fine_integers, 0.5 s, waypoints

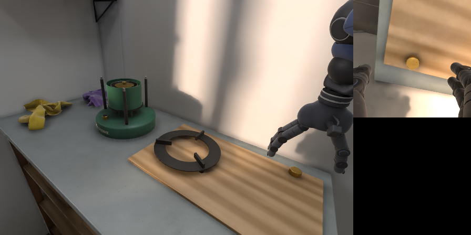R 829 -421 922, 10 1 -100, -15 99 0, 149, tips 0 -89 178, 15 83 180, -15 83 180. Camera 266 -331 1239, 75 48 -45, 56 -82 6
82913,-42075,92182,-2283,30353,71,14936,0,-8885,17778,1517,8310,17965,-1517,8292,17955

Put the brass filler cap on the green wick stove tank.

82901,-42072,91700,-2265,30373,78,13412,0,-7934,17664,1517,7725,17777,-1517,7751,17864
